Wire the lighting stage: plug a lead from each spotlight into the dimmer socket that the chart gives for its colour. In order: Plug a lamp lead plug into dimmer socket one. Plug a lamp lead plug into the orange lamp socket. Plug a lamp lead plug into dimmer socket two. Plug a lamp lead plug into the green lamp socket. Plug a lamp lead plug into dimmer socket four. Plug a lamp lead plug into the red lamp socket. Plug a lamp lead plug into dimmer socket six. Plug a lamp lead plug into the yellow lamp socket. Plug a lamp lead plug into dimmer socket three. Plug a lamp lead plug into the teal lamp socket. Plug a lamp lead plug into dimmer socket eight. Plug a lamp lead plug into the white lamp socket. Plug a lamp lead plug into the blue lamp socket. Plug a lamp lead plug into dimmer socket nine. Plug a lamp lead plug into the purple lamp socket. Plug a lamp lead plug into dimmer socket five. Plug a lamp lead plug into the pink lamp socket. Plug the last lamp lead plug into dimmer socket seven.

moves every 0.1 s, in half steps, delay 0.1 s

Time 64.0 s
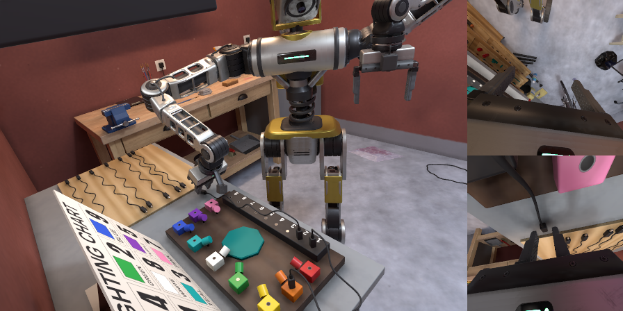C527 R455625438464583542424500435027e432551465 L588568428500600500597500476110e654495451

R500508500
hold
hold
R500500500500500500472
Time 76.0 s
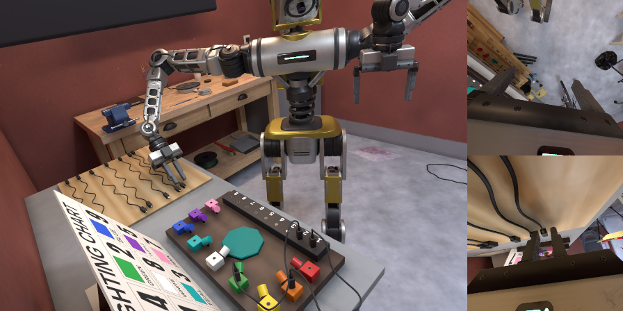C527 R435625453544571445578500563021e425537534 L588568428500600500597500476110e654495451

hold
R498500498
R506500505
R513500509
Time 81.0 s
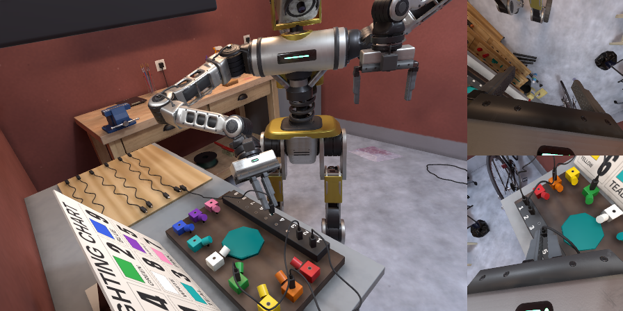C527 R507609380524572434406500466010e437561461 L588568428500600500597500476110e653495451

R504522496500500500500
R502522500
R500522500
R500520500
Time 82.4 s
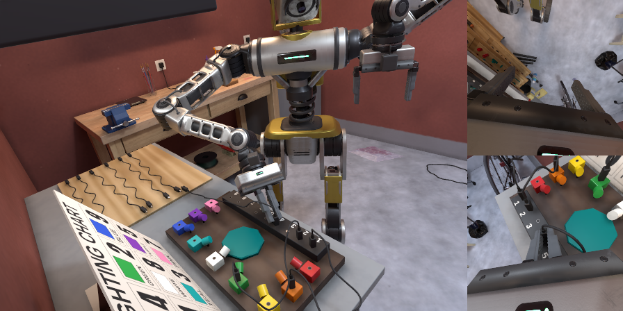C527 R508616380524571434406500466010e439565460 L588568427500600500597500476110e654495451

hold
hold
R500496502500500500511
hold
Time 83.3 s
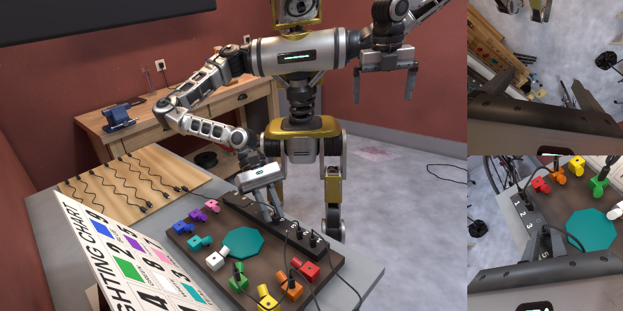C527 R507615380524572434406500466021e439564461 L588568428500600500597500476110e653495451

R493468517
R490450525502500502500
R482430532508498505500e477448508
R475418536515494511500e475432508
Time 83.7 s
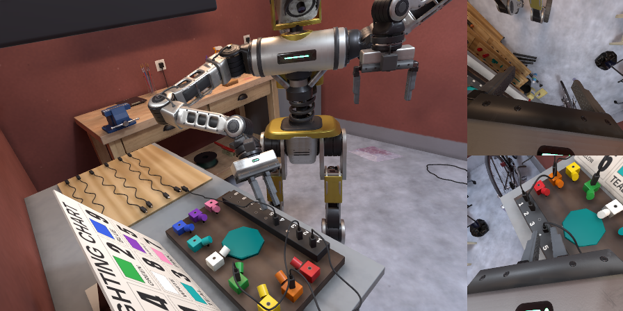C527 R506607384523573435406499466021e436561463 L588568428500600500597500476110e654495451

R463422543521492516500e477430512
R452436550526490520500
R437462559530490522500
R425488568530490522506
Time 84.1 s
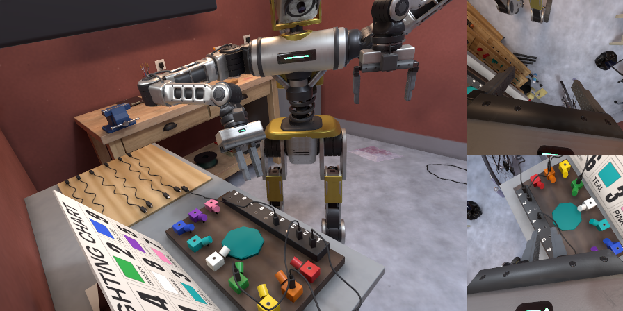C527 R497591394517584449409494459021e431547466 L588568428500600500597500476110e653495451

R420506573530488520500
R418512575532488520500
R416516577532488520500
R416516577532488520500
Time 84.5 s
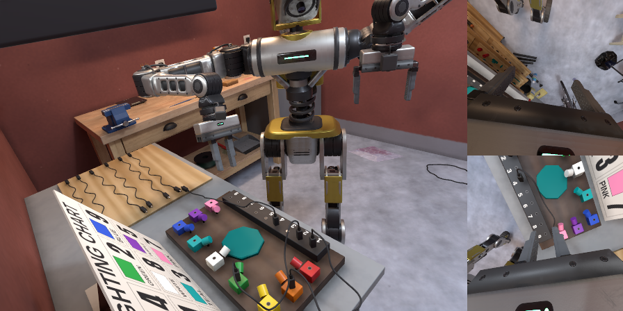C527 R479592410507595470414491450027e425542476 L588568428500600500597500476110e653495451

R416520577534488517500
R416522575534488517500
R416526575533488515500
R418530575533488515500e488498545
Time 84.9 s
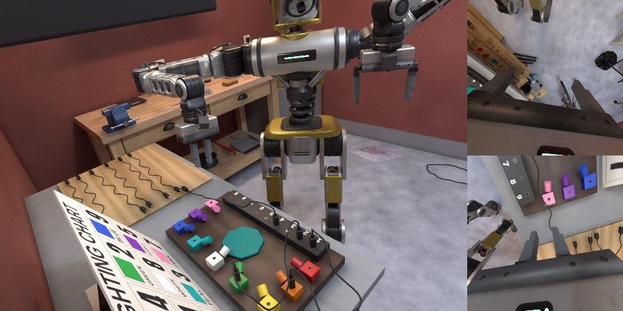C527 R461596427496600493420493441027e421541487 L588568428500600500597500476110e654495451

R421530571529488514500e491498543
R429524562525490512500
R446518547517494509500
R466512531510498505500
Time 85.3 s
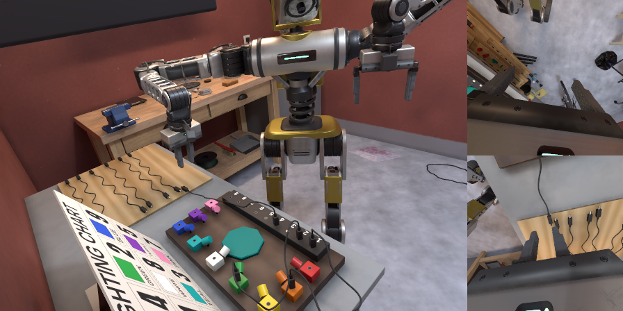C527 R445602442487598513425499433027e419542497 L588568428500600500597500476110e654495451

R485506515
hold
R500500500
hold
R500502500
R496510498506498505500
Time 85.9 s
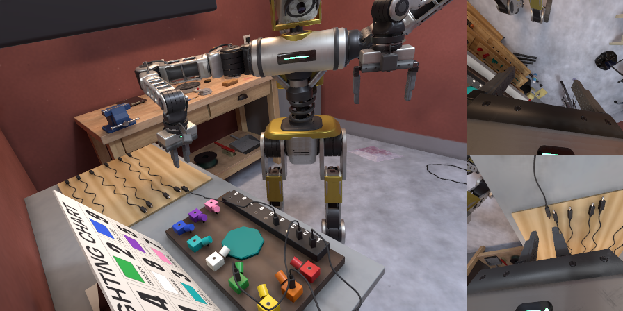C527 R442603444486598516426500433027e419542500 L588568428500600500597500476110e654495451

R494522496515498513500
R492540497526498524500
R488550495530498530500
R490542497526498524500
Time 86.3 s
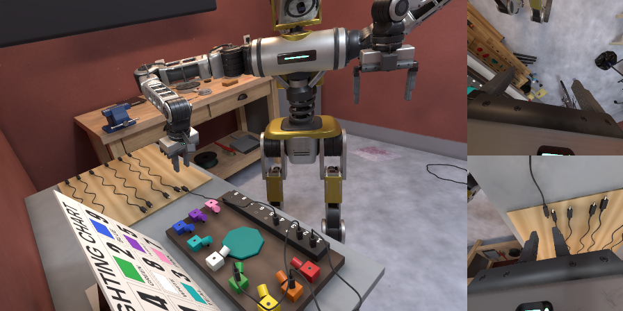C527 R441608444476593526426500432027e420544492 L588568428500600500597500476110e654495451

R494526498517498517500
R496512498
hold
R500500500
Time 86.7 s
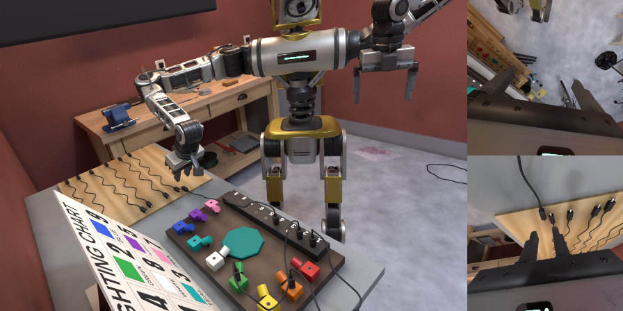C527 R439614443464585539427500431027e423547481 L588568428500600500597500476110e654495451

hold
R500502500500500502500
R500510500507500507500
R500522502515500513500
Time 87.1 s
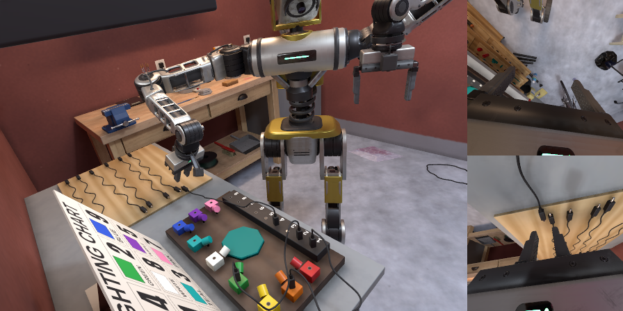C527 R439615443463584539427500431027e423547481 L588568428500600500597500476110e654495451

R500534502517500517500e524508448
R500542502515500517500e526506448
R500538500509502509500e519508464
R500530500e511512483
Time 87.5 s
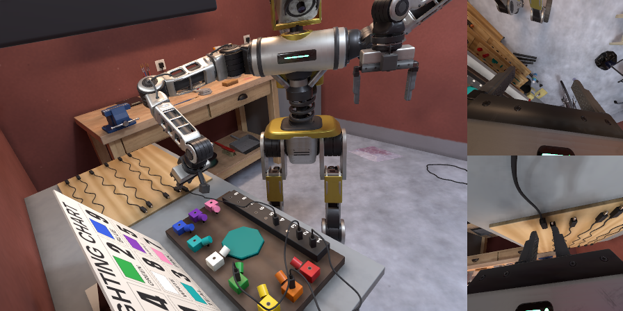C527 R439622444454574549427500432027e428549471 L588568428500600500597500476110e653495451

R498516500500500500500
R500508500
hold
hold
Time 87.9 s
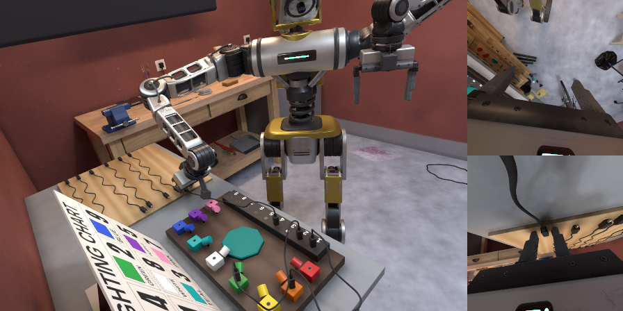C527 R439626444454574549427500432027e429551469 L588568428500600500597500476110e653495451

R498500500500500500472
hold
hold
hold
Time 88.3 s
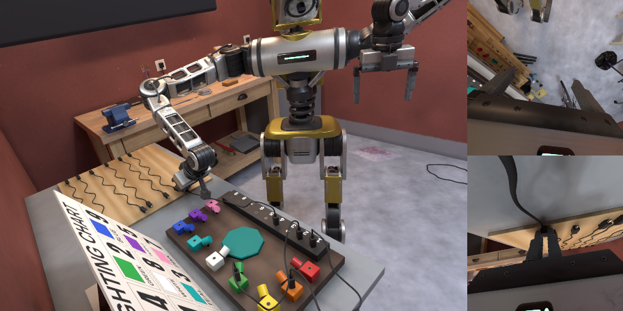C527 R439626444454574549427500432010e429551469 L588568428500600500597500476110e654495451

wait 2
R502484500
R504464498498500498500e494474504
R511438487493500493500e491456509
R520416476489500487500e491440507
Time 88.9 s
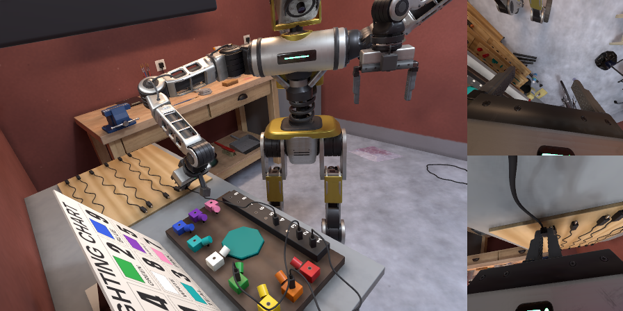C527 R439622444454575549427500432010e428548470 L588568428500600500597500476110e653495451

R533404465484500479500e491438515
R543404456478498474500e493448517
R550412448475498470500
R557420441473498468500
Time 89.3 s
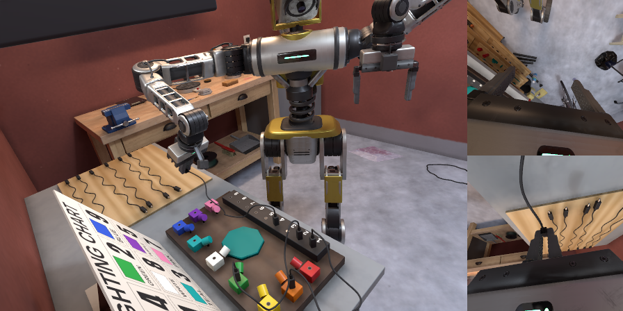C527 R447600435468588536428502431010e426534474 L588568428500600500597500476110e653495451

R565432433471498466500
R570440426471498468500
R572444422471498468500
R574446422471498468500
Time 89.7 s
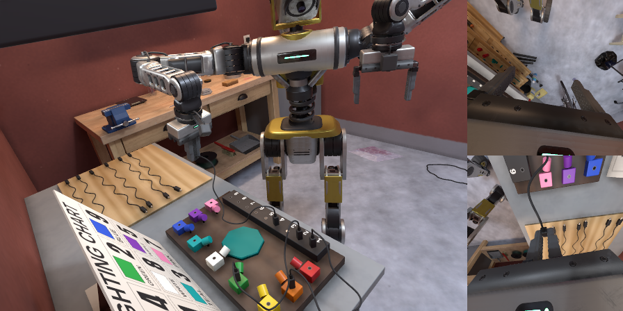C527 R462585420490598515430504429010e428530471 L588568428500600500597500476110e653495451

R574450422471498468500
R574456422469498468500
R578472417469498468500
R579488415469498468500
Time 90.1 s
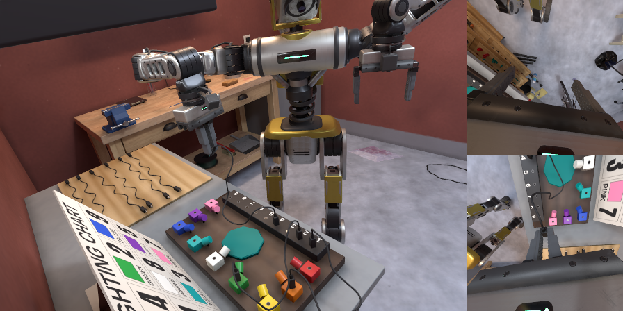C527 R476576404511599496432505427010e431530467 L588568428500600500597500476110e653495451

R581502415469498468500
R581508413469498468500
R583510411469498468500
R581514413467498469500
